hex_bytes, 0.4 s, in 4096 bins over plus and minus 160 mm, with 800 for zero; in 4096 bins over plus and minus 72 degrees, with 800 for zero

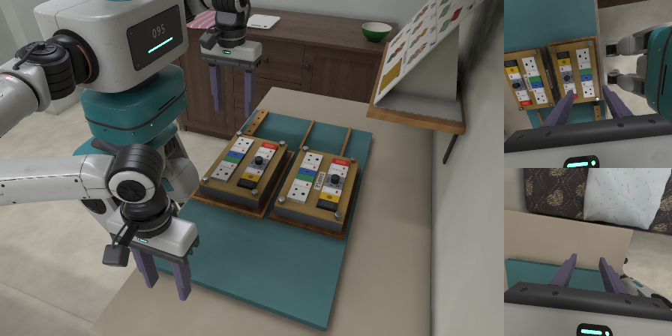R -149 558 349, 0 100 0, -93 0 37, 56. L -47 449 770, 0 100 0, -93 0 37, 70. Base. Camera 658, 0 64 77, 100 0 0

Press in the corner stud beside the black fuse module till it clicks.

done
